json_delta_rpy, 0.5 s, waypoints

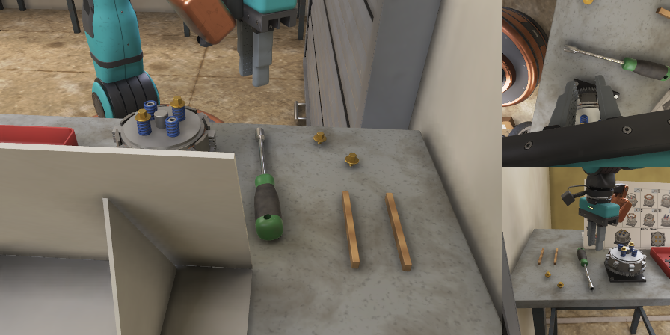R 521 303 133, 0 -1 -100, 88 47 0, 25. Camera 1064 285 391, -79 2 -61, 3 100 0

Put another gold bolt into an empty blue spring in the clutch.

{"arm": {"position": {"x": -22.5, "y": 96.8, "z": -42.6}, "rotation": {"roll": 0.4, "pitch": 0.0, "yaw": 63.8}}}
